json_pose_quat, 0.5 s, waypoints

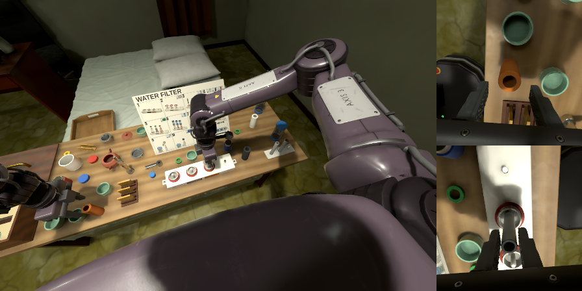R 433 -77 893, 0 0 -100, -100 0 0, 23. L 386 423 901, 0 0 -100, 100 0 0, 53. Base. Camera 121 -20 1484, 51 -17 -84, -31 -95 0
{"right": {"position": [0.433, -0.077, 0.893], "rotation": [0.001, 0.707, -0.707, 0.000], "gripper": 0.023}, "left": {"position": [0.386, 0.423, 0.901], "rotation": [0.001, -0.708, -0.706, 0.002], "gripper": 0.053}, "base": [0.000, 0.000, 0.000]}

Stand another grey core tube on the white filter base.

{"right": {"position": [0.432, -0.087, 0.913], "gripper": 0.030}, "left": {"rotation": [0.002, -0.708, -0.706, 0.002]}}
